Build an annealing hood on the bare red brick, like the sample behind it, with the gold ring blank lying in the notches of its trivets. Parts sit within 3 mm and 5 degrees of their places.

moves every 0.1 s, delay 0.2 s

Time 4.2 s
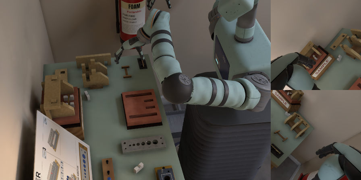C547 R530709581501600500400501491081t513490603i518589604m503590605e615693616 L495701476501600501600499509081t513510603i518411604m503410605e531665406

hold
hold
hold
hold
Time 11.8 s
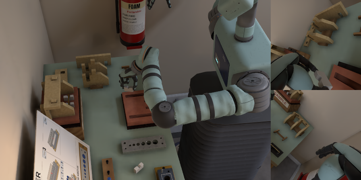C547 R531710583500600500400500491081t513490603i518589604m503590605e615693616 L498748482508599485598490485024t513487604i513440605m505462552e526701410

L536516493501483495500
L522517496501491497500
L511514498
L505507498
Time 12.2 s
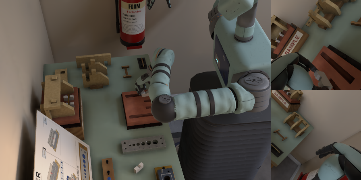C547 R531710583500600500400500491081t513490603i518589604m503590605e615693616 L514754479518598492598483514024t513487604i513440605m505462552e525698411

L502501499
L501499499500500499500
hold
hold
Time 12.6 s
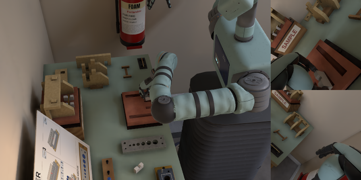C547 R531710583500600500400500491081t513490603i518589604m503590605e615693616 L516757479519598492597483515024t513487604i513440605m505462552e525699412

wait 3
L501499499
hold
hold
L499499497508498502500
L498500496514497504500
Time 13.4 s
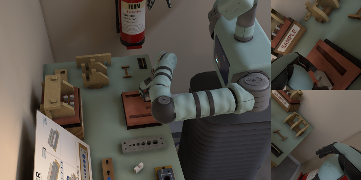C547 R531710583500600500400500491081t513490603i518589604m503590605e615693616 L516757479519598492597482515024t513487604i513440605m505462552e525699411

L499503496510498503500
L501504497
L501503499499500500500
L501500500495501500500
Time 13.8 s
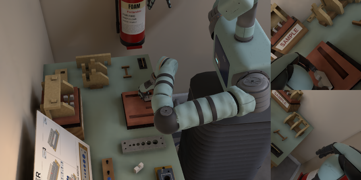C547 R531709582500600500400500491081t513490603i518589604m503590605e615693616 L515759478516599506597483516024t513487604i513440605m505462552e527705404

L501499501490502500500
L500500502485502500500
L499500502486502501500t500486498
L499500503490501503500
